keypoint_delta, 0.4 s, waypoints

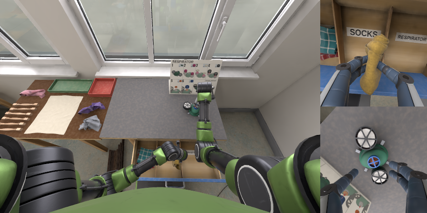R 292 721 500, 0 100 -1, -53 -1 -85, 70, tips 0 -44 145, 12 43 147, -12 43 147. L 118 846 124, -1 100 0, 100 1 -1, 12, tips 0 14 145, 12 -15 148, -12 -17 146. Base. Head 0 57. Camera 1601, 0 84 54, 100 0 0

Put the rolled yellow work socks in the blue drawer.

R500505500501500500501500500t500500500i500500500m500500500 L500526499489499501514499501t500484493i500517493m500511496 B500500500
